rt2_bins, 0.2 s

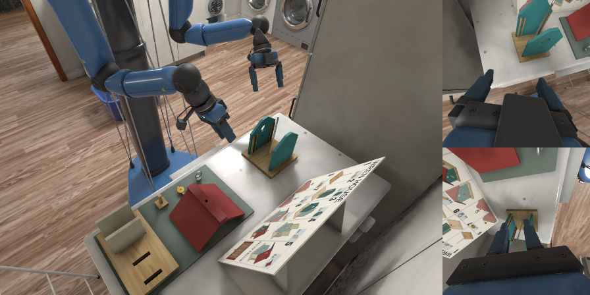R 515 -35 1032, 37 32 -87, -93 12 -35, 32. L 431 280 1021, 57 -30 -76, -47 -88 0, 94. Base. Camera 903 -462 1605, -47 49 -74, 71 71 2

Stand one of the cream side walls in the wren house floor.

0 123 83 127 93 112 119 160 128 128 128 128 128 128 0 128 128 128
